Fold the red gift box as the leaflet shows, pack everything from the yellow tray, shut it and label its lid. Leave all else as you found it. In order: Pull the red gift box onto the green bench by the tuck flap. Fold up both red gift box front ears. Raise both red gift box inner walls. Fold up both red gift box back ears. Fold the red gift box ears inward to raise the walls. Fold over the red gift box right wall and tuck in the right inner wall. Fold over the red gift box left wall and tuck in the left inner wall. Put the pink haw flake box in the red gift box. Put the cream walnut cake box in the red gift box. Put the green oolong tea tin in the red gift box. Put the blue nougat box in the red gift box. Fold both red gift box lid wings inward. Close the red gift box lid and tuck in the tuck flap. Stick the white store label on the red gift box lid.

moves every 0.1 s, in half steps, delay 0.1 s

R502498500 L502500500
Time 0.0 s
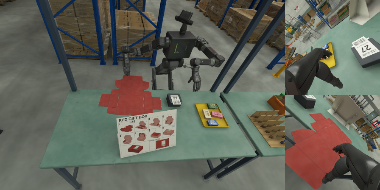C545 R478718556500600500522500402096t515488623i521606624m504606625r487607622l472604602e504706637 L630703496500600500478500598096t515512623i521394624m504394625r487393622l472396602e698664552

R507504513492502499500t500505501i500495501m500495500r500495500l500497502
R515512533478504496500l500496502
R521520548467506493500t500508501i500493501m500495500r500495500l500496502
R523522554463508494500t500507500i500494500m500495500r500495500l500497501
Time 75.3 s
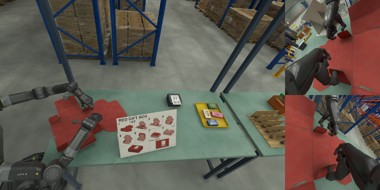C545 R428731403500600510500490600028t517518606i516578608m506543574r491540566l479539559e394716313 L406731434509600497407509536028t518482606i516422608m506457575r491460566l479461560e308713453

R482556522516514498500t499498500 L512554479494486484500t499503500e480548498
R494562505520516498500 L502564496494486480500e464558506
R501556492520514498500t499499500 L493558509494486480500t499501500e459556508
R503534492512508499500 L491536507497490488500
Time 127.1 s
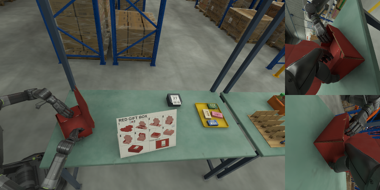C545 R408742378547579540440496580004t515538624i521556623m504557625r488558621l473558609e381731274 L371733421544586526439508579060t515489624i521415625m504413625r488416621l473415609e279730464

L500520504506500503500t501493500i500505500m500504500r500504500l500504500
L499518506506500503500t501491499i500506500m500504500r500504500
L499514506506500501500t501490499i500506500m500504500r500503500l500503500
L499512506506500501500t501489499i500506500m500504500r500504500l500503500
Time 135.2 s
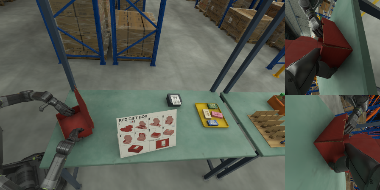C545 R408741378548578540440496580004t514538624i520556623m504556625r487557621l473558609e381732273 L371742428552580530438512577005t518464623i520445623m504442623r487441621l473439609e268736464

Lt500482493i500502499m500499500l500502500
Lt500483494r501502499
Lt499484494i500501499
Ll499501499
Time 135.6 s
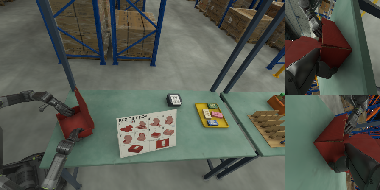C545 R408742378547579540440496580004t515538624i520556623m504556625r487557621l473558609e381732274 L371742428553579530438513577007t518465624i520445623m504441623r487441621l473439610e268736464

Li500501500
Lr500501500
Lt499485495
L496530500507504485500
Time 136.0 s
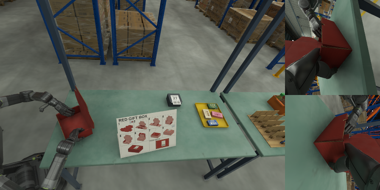C545 R408742378547579540440496580004t515538624i520556623m504556625r487557621l473558609e381731274 L371742428554579530438513577007t518465624i521444623m504441623r488441621l473439609e267736464

R498500502t504537480i500488495l499498500 L498514500503502494500r500502499
R500494500502500500500 L500498496500500500500l500501500
R506490497502496498500 L499488486500496498500
R513486493504490498500t503537480l500497499 L496484476501492492500t501485495i500503499m500501500
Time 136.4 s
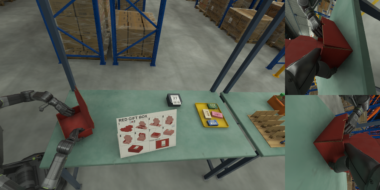C545 R408741378547579539440497580004t515538624i521556623m504556625r487557621l472558609e381731274 L371742428549582530436511576007t516464624i521444623m504441623r488441621l472439609e269736464

R517488486504484500500 L492488465501488492500r500502500
R519494484502482502500 L492494457501484494500
R523498486502480500500 L493496452500482496500
R525498486502480500500 L493498448500480498500m500501500r500503499
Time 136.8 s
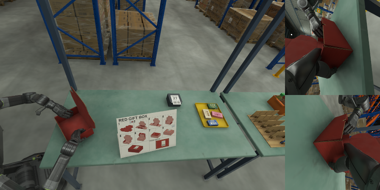C545 R412740376543579545431496572004t515538624i521556623m504556625r487557621l473557609e382730273 L370740421548580535429512570006t516464624i521444623m504441623r488440622l472438609e273738461

R527498485500478502500 L495500444500478498500
R527500485500478502500 L494498442500476498500
R527500485502476502500 L494498440500476498500
R523500486502476502500 L494498440500476498500
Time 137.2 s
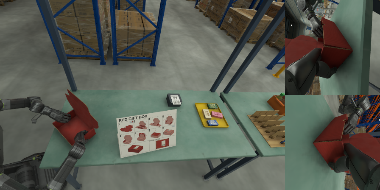C545 R418740373535578551420496560004t515538624i521556623m504556625r487557621l473557609e384729276 L369740411542580543419511558006t516464624i521444623m504442624r487441622l472439609e282743454

R523498488500478502500 L496498440500476498500
R521498488500480502500 L497496444500478498500
R517498490500480502500 L497496448500480498500
R513500493498482500500 L497498454498482498500
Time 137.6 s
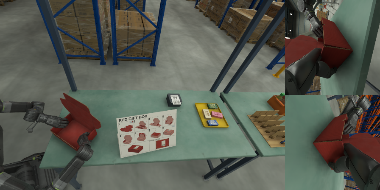C545 R423740370526578557412496547004t515538624i521556623m504556625r487557621l473557609e386727280 L368740399535580549411511544006t516464624i521444623m504441624r487441622l472439609e294746443

R511504493498486500500 L498504460498484498500
R508508495500488502500t502527488i500491497m500491496r501495498l501498500 L499508468500488498500t501489497i500502500r500502499l500501500
R502508498t500508498i500497499m500497499r500499499l500499500 L498506482500492498500t500497499i500501500r500501500
Rt500499500i500501500m500501500r500501500l500501500 Lt500501500i500499500m500499500r500499500l500499500
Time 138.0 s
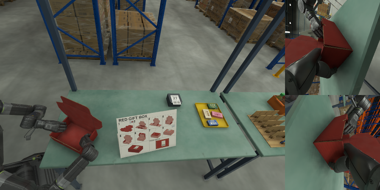C545 R425741368520578559407496537004t515537624i521556624m504556625r488557621l473557609e388726284 L368741392530580552407512535007t516465624i521444624m504442624r487441622l472439609e301747434

Rt500499500i500502500m500501500r500501500l500502500 Li500498500m500498500r500498500l500498500
Rt500499500i500502500m500502500r500502500l500502500 Lt500501500i500497500m500497500r500497500l500497500
Rt500499500i500503500m500503500r500503500l499503500 Lt500501499i500497500m500497500r500497500l500497500
Rt500493499i500507500m500507499r500507500l499507500 L498498498t500507500i500493501m500493501r500492500l500492500
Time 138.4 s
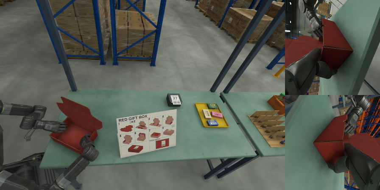C545 R425741369520579559407495537009t515534625i521558624m504558626r487559621l473559609e388726284 L368741392530580552407512534012t516467624i521442624m504439624r487438622l472436609e301748433

Rt500486499i500514501m500512499r500510500l499512500 Lt499512500i500489501m500491501r500490500l500490500
Rt500488500i500513502m500510500r500510500l500510500 Lt499509500i500491501m500492501
Rt500494500i500507501r500507500l500508500 Lt499505500i500494501
hold
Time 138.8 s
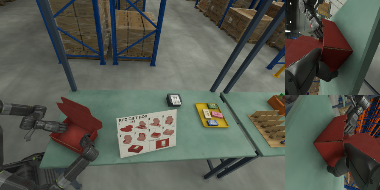C545 R425741369520579559407495538034t515522624i521572625m504570625r487570621l472571609e388726284 L368741392530580552407512534032t515477624i521431625m504430625r487428622l473426609e301748433

Ri500498500m500501500l500502500
R498490500i500499500 L498490502502500502500i500499500
R500460502498500496500 L498460502505502508500
R500430502 L500430500505504512500e556444498
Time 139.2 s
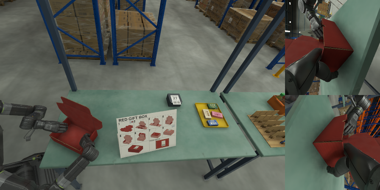C545 R425740368520579558407496538034t515522624i521571625m504571625r487572621l472574609e388726284 L368740392529580553407511534034t515478624i521429625m504429625r487428622l473426609e302747432

R498422502496500496500 L500422500505504512500e560432498
R496430502496500496500 L498428502505504512500e554418515
R496444502 L498442502505504510500e544402538
R496468502498500498500 L498466502e525426534
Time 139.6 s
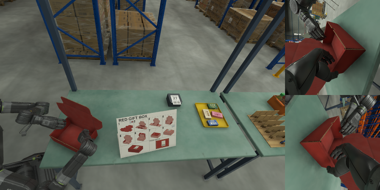C545 R426726369522580556407499538034t515522624i521571625m504571625r487572621l472574609e391720287 L368725392524580555407502538034t515478624i521429625m504429625r487428622l473426609e313734433

L498490502500500502500e508470515
hold
R498496500
L496498500
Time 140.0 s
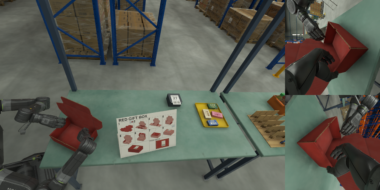C545 R426723369522580555407500538034t515522624i521571625m504571625r487572621l472574609e392718288 L368723392523580556407500538034t515478624i521429625m504429625r487428622l473426609e316725438

hold
R496498500
R496496498
hold
hold
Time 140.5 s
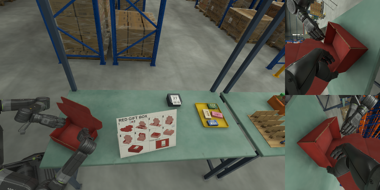C545 R426723369522580556407500538034t515522624i521571625m504571625r487572621l472574609e392718288 L368723392523580555407500538034t515478624i521429625m504429625r487428622l473426609e316725438

hold
R496478500501514508500t500499500i500501500m500501500r500501500l500501500 L485462512488506497500m500499500e491472531
R492458501502526516500 L470430521473512493500t500502500i500498500m500497500r500498500l500498500e478446566
R486448499500532520500 L449418535467516491500e453436593
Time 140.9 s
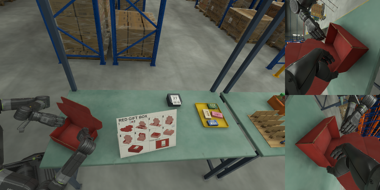C545 R426721368523581554410496543035t515522624i521572625m504572625r487572621l472574609e392717287 L367719393525583550408503540034t515478624i521429625m504429625r487428622l473426609e315723439

R480452498500534522500 L434430545465518491500t500503500i500497500m500497500r500497500l500497500e426446602
R474452497500534522500 L427432551465518491500t500507500i500494500m500494500r500494500l500494500e402454604
R469458493500534522500t500497500i500503500m500504500r500504500l500504500 L425434552465516493500t500503500i500497500m500498500r500498500l500498500e398480584
R469458493500532520500t500496500i500504500m500505500r500505500l500505500 L426434549465516493500t500507500i500493500m500494500r500494500l500494500e403504560
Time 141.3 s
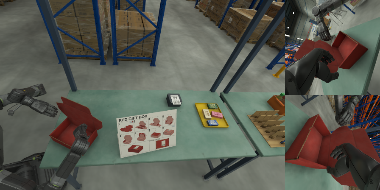C545 R421711368523584549424484563036t515521624i521572625m504572625r487573621l472575609e392716283 L354705401536590526415520548045t515483624i521424625m504423625r487423622l473420609e301711460

R469458491500532522500m500503500r500503500l500503500 L426436549465516491500t500502500i500498500m500498500r500498500l500498500
R469458493500532522500t500493500i500507500m500506500r500506500l500506500e495484470 L427438551467516491500t500507500i500493500m500493500r500493500l500494500
R469456493500534522500t500497500i500503500m500502500r500502500l500502500 L427438553467516491500t500507500i500493500m500493500r500493500
R469456495500534520500t500493500i500507500m500507500r500507500l500505500 L427438553465518493500
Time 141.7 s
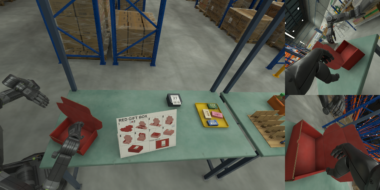C545 R416703366520588543444474579049t515515624i521579625m504579625r487579621l472581609e390713277 L340692410543590500422537551056t515488624i521418626m504418625r487417622l473415610e281714470

R467456493500534522500t500492500i500507500m500508500r500508500l501505500 L429438553465518493500l500498500e430532507
R467456493500532522500m500507500r500507500 L431444551465516493500l500498500e446536499
R469458493500532522500 L438454544469516493500l500498500
R471460493500534522500 L461474530480510496500
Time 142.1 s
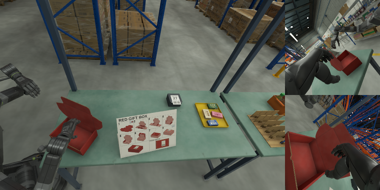C545 R409695364516591539469467589064t515508624i521586625m504587625r487587621l473587609e389709272 L325680419546584473431553549065t515493624i521413626m504414625r487413622l473412609e266720472

R471458491500534522500 L485488514
R469458491500532522500 L498498502
R471458491500532522500 L500498498500500500500
R473464493500534522500
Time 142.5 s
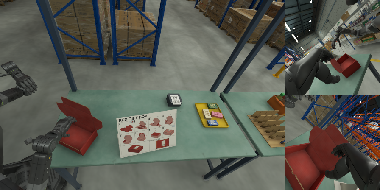C545 R403687363511593535496465594065t515507624i521586625m504587625r487587621l473587609e389704269 L322677421547582466433557547065t515493624i521413626m504414625r487413622l473411609e263723471

R475472494500532520500 L498500500
R483484496501520512500
hold
hold
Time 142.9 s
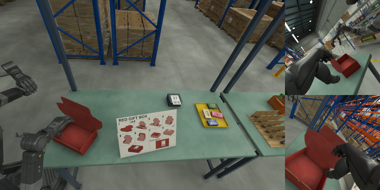C545 R399682361507594534517465592065t515507624i521586625m504587625r487587621l473587609e389700268 L322677421547582466433558547065t515493624i521413626m504414625r487413622l473411609e263723471

hold
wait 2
R496498498 L496496500
hold
hold
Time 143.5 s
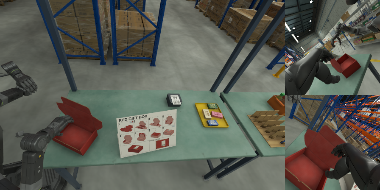C545 R399682361507594534517465592065t515507624i521586625m504587625r487587621l473587609e389700268 L322677421547582466433557547065t515493624i521413626m504414625r487413622l473411609e263723471

hold
R498494498 L498494498
R496482498e498488502 L496482498e482478502
R496466496e494476505 L494468497e468460499
R494452497e493464507 L494454497502500498500e463448496
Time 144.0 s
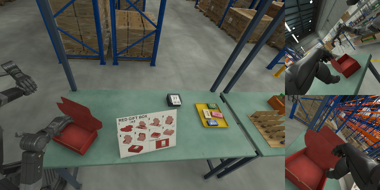C545 R399681361506594534517466592065t515507624i521586625m504587625r487587621l473587609e389699268 L322676421546582466433557547065t515493624i521413626m504414625r487413622l473411609e262721472

R494444499e493458511 L496446496e469440495
R498440500500500498500e495452511 L498442500e476436496
R500448500e493454507 L500448502e479444494
R500452500500500500500e492456505 L500452500e481448494
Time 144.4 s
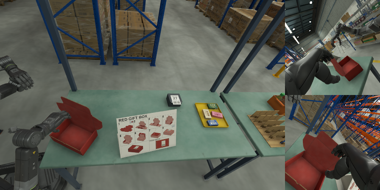C545 R398670361507594534517465592065t515507624i521586625m504587625r487587621l473587609e388691270 L321665421547582467434558548065t515493624i521413626m504414625r487413622l473411609e256708471

R498454500e492458503 L498454500e483452494
R498460500e492462501 L498460500e485458493
R500462500e492462501 L500460500e487458493
R500460500e492462503 L500460500e487458493
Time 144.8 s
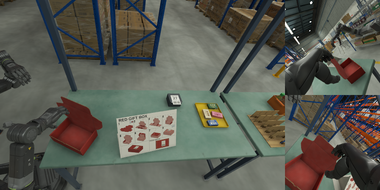C545 R398661361507594534517465592065t515507624i521586625m504587625r487587621l473587609e386682271 L321656421547582467434558548065t515493624i521413626m504414625r487413622l473411609e253698470

R500458500e494460503 L500458500e487456493
R500458500e494460505 L500458500e487454495
R500458500e494460505 L500458500e487454495
R500464500e494464505 L500462500e485458493
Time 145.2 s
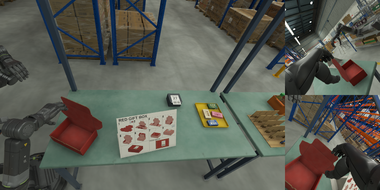C545 R399653361507594534517465592065t515507624i521586625m504587625r487587621l473587609e385674271 L322648421547582467434558548065t515493624i521413626m504414625r487413622l473411609e250689468

R500472500e492468499 L500472502498500500500e483464492
R500486502498500502500e496484500 L500486502e485480495
Re500496504
R498500500500500500500
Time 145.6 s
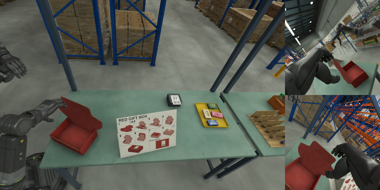C545 R399647361507594534517465592065t515507624i521586625m504587625r487587621l473587609e384668271 L322642421547582466434558547065t515493624i521413626m504414625r487413622l473411609e247682467

hold
hold
hold
B500499500
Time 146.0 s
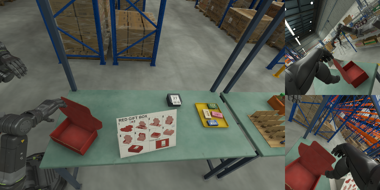C545 R399648361506594534517465592065t515507624i521586625m504587625r487587621l473587609e384668272 L322642421547582466434558547065t515493624i521413626m504414625r487413622l473411609e247682467

B498495504
B494489511
B490482518
B487476523
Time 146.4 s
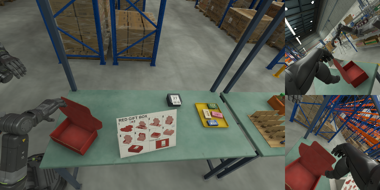C545 R399648362506594534515466593065t515507624i521586625m504587625r487587621l473587609e385668271 L321643420548581467432558546065t515493624i521413626m504414625r487413622l473411609e246682464

B484469529
B481463535
B478457541
B476453546
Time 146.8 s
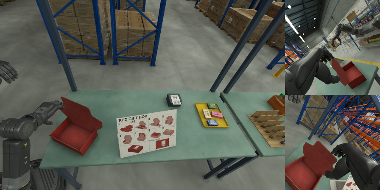C545 R399647357502594534506466594065t515507624i521586625m504587625r487587621l473587609e393668266 L315642407551581472428558539065t515493624i521413626m504414625r487413622l473411609e237682447

B475449550
B473444553
L502498496500500502500 B471442555
B470439558
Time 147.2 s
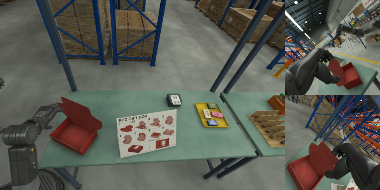C545 R399647351497594534491466594065t515507624i521586625m504587625r487587621l473587609e407668261 L309642388554581480423558527065t515493624i521413626m504414625r487413622l473411609e226682416

R502498496 B470438560
B469437561
B469437561
B470437560
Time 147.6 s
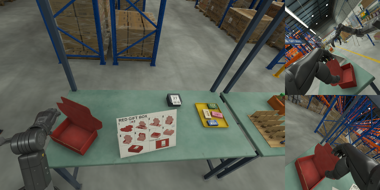C545 R401647343491594533474465590065t515507624i521586625m504587625r487587621l473587609e425668257 L305642363557582490419557513065t515493624i521413626m504414625r487413622l473411609e218682376

B471439557
B471441556
B473444554
B475448550
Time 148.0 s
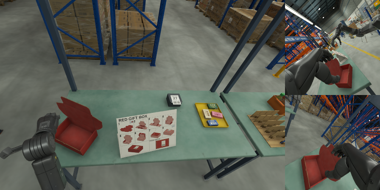C545 R404647337485594531459465584065t515507624i521586625m504587625r487587621l473587609e443668256 L307642339557582501418557498065t515493624i521413626m504414625r487413622l473411609e219682336

B477454544
B479459540
B481464535
B484470529
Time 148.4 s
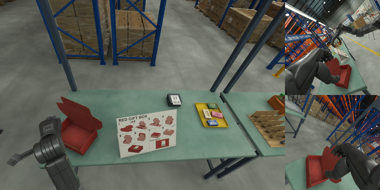C545 R408647332481594529448465578065t515507624i521586625m504587625r487587621l473587609e457668258 L311642322557582508419557487065t515493624i521413626m504414625r487413622l473411609e224682306

B487476523
B491482517
B494489511
hold
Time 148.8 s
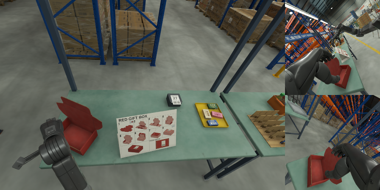C545 R410647330479594528443465574065t515507624i521586625m504587625r487587621l473587609e465668259 L313642313556582512420557482065t515493624i521413626m504414625r487413622l473411609e228682290

B500498501
B501496500
B501493501
B502489501
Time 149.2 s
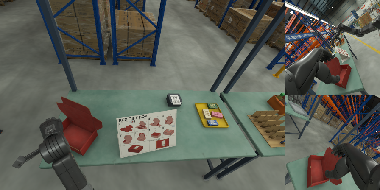C545 R409647331479594527442466574065t515507624i521586625m504587625r487587621l473587609e466668260 L313642314556582512420557481065t515493624i521413626m504414625r487413622l473411609e229682288

B503485502
B503482503
B503479503
B504477503
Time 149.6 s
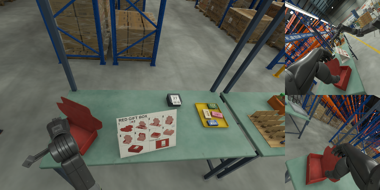C545 R416647332479594527442465574065t515507624i521586625m504587625r487587621l473587609e472668261 L320642313556582513420557481065t515493624i521413626m504414625r487413622l473411609e235682288

B505474504
B505471505
B506468505
B507465505
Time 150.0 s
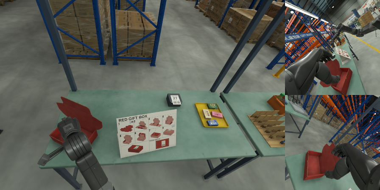C545 R427647333479594527441466573065t515507624i521586625m504587625r487587621l473587609e483668263 L331642314556582513421557480065t515493624i521413626m504414625r487413622l473411609e246682287

B507463505
B507460506
B507457506
B508455507
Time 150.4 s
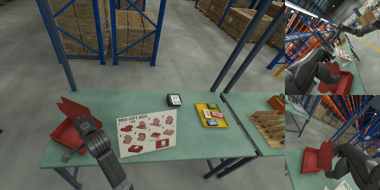C545 R442647336478594527440466572065t515507624i521586625m504587625r487587621l473587609e499668266 L347642315556582514421557479065t515493624i521413626m504414625r487413622l473411609e262682286

B509453507
B509450507
B509448507
B510445508
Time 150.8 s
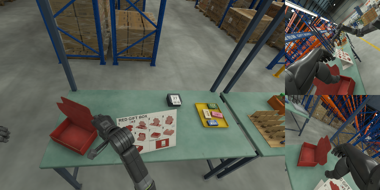C545 R461647339478594526438466571065t515507624i521586625m504587625r487587621l473587609e519668271 L367642316555582515421557477065t515493624i521413626m504414625r487413622l473411609e281682286

B510444509
B511442509
B511441509
B511439509
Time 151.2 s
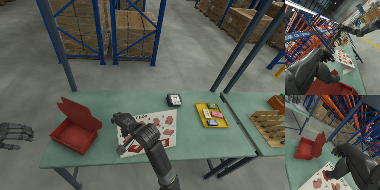C545 R484647343477594526436465569065t515507624i521586625m504587625r487587621l473587609e543668277 L390642318555582517422557475065t515493624i521413626m504414625r487413622l473411609e305682285

B511437509
B512436509
B512434509
B512434510
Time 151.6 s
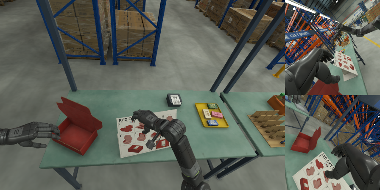C545 R509647349476594525434465567065t515507624i521586625m504587625r487587621l473587609e570668284 L416642321554582519423557473065t515493624i521413626m504414625r487413622l473411609e332682286

B513433510
B513432510
B513431510
B513430510
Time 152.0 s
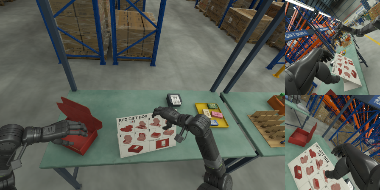C545 R536647356475594524432466565065t515507624i521586625m504587625r487587621l473587609e598668293 L443642325554582520424557470065t515493624i521413626m504414625r487413622l473411609e360682288

B512431510
B512430510
B513430510
B513431510
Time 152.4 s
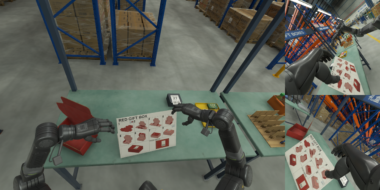C545 R563647364475594523430465563065t515507624i521586625m504587625r487587621l473587609e628668303 L472642330553582522425557468065t515493624i521413626m504414625r487413622l473411609e390682290

B513431511
B513430511
B513431510
B513431510
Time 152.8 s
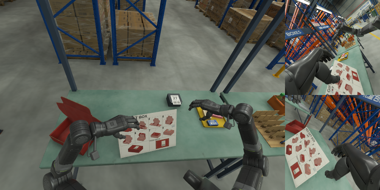C545 R590647373474594522428465561065t515507624i521586625m504587625r487587621l473587609e656668314 L499642336552582524426557465065t515493624i521413626m504414625r487413622l473411609e418682294

B512432510
B512434509
B512435509
B512436510
